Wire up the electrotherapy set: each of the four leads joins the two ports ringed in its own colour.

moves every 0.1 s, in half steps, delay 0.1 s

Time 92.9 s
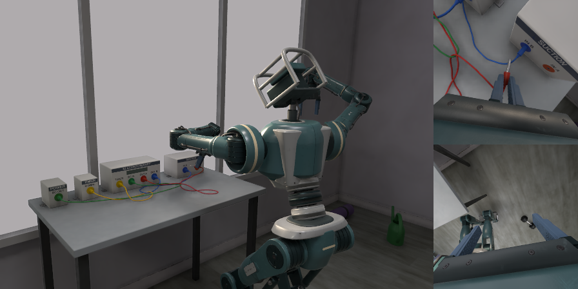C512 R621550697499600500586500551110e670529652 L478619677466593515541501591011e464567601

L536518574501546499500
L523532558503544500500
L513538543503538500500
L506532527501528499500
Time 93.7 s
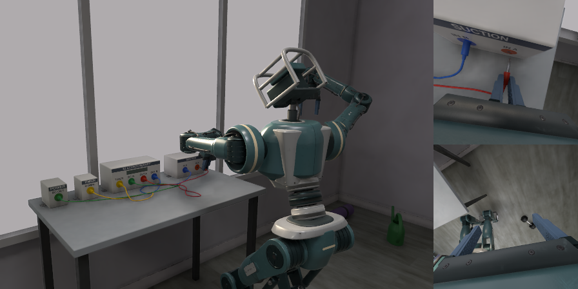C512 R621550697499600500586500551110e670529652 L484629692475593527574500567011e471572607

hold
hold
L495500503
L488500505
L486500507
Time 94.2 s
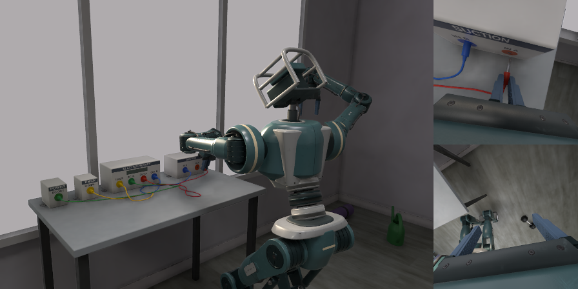C512 R621550697499600500586500550110e670529652 L482629692475593527574500567011e471572607

L486500507
L489500509
L492500509
L495498506
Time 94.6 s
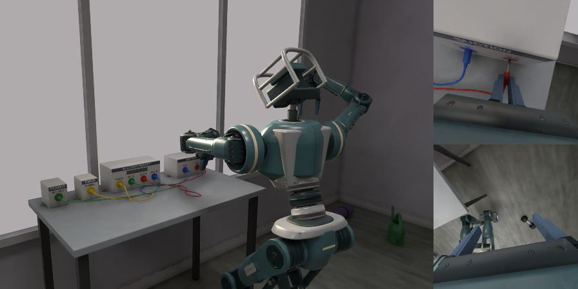C512 R621550697499600500586500551110e670529652 L480629694475593527574500567011e472573608

L495500506
hold
L499500501
hold
hold
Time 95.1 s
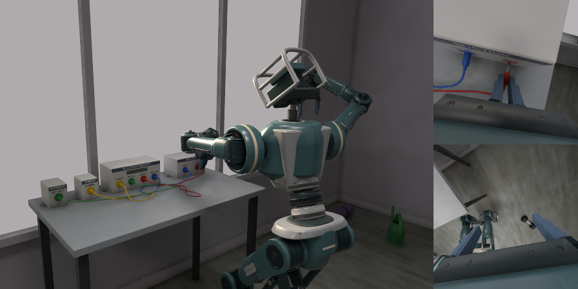C512 R621550697499600500586500551110e670529652 L479629695475593527574500567011e472573608

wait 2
L496500504
L489500509
L482500514503498503500
L476498518506498505500
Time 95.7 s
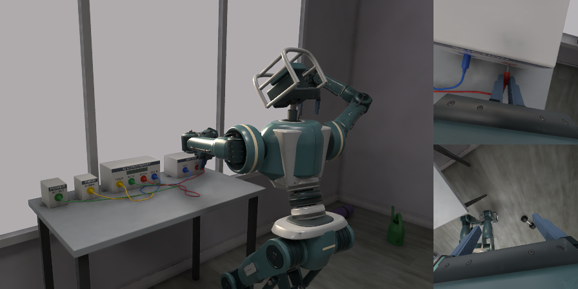C512 R621550697499600500586500550110e670529652 L478629696475593528574500568011e473573609

L471498517506498505500
L467496519506496505500
L466496521
L468496518
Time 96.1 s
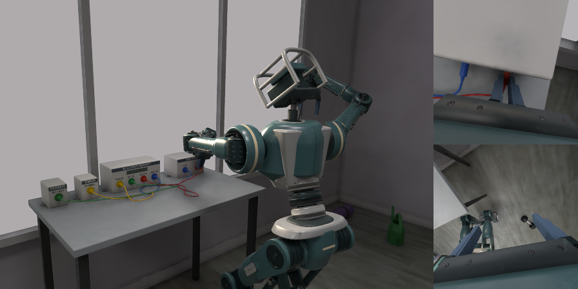C512 R621550697499600500586501550110e670529652 L476629699474593528574500568011e475573610

L468498518
hold
hold
L485498505504498504500
L500500497501500501500
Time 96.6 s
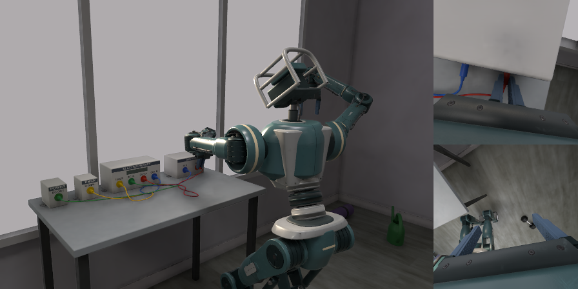C512 R621550697499600500586501550110e670529652 L476629699475593528573500568011e475573610

L503500497500500500500
hold
hold
hold
L503500497499500501519
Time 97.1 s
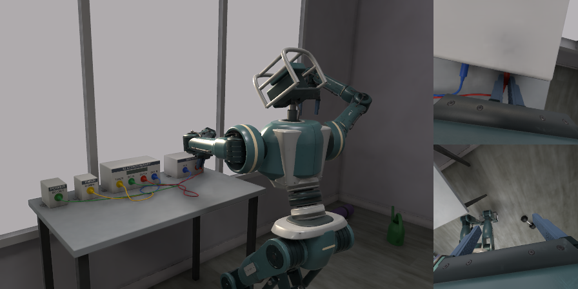C512 R621550697499600500586500551110e670529652 L476629699475593528574500568011e474573610

Le500494500
hold
L499498499
hold
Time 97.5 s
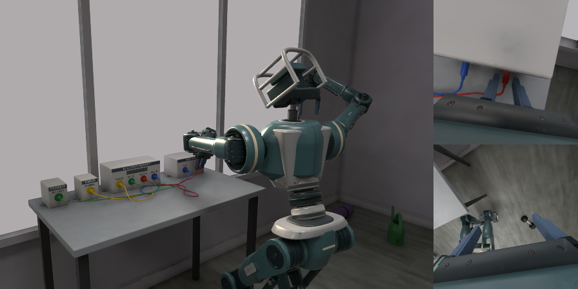C512 R621550697499600500586500551110e670529652 L476628698474593528574500568030e474572610

L500500500
L501494499
L503484497
L508468491
L516448482
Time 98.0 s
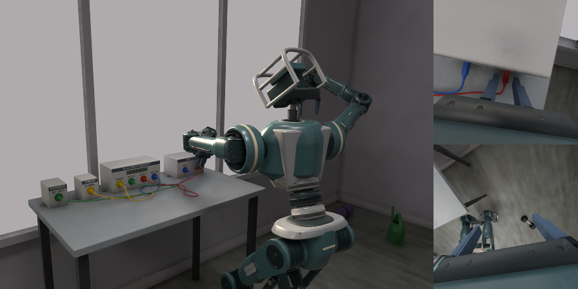C512 R621550697499600500586500551110e670529652 L476626698474593528574500568030e473571609

L525430474
Re499500501 L533422465e479456484
L537420458
L538420457499500499500
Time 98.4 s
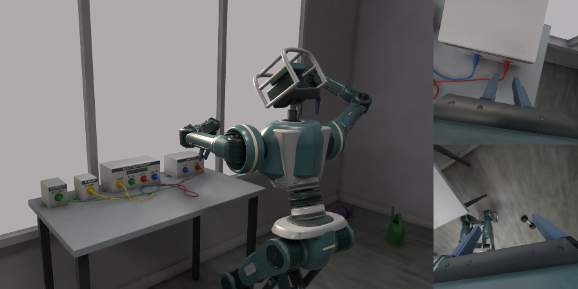C512 R621550697499600500586500551110e670529652 L482610691474592528574500568030e469562606

L540422458
L537424458
L530436466
L521456476
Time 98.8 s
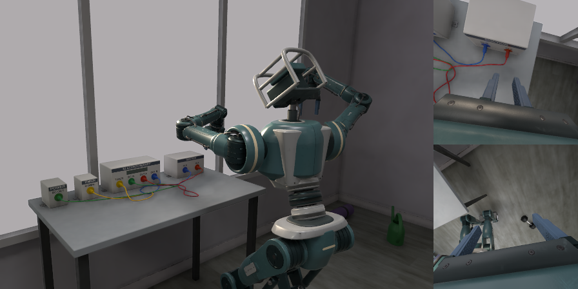C512 R621550697499600500586500550110e670529652 L491593682475593528574500568030e467555603

L513478488e501478496
L504492496e501488499
hold
hold
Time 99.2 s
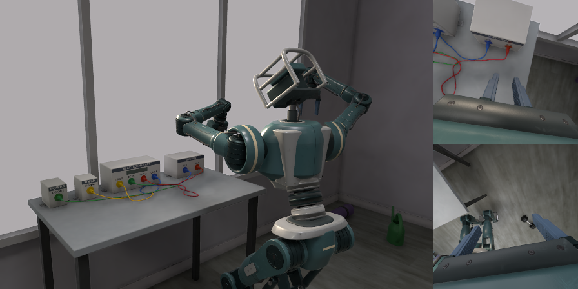C512 R621550697499600500586500550110e670529652 L493589680475593528574500568030e467552603

hold
hold
hold
hold
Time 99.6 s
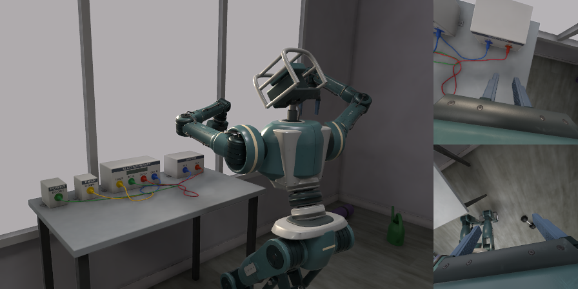C512 R621550697499600500586500551110e670529652 L493589680475593528574500568030e467552603

hold
hold
hold
hold
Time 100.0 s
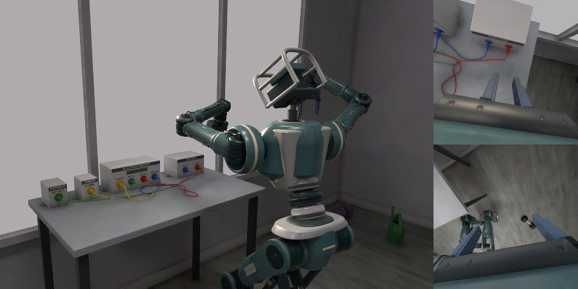C512 R621550697499600500586500551110e670529652 L493589680475593528574500568030e467552603

done
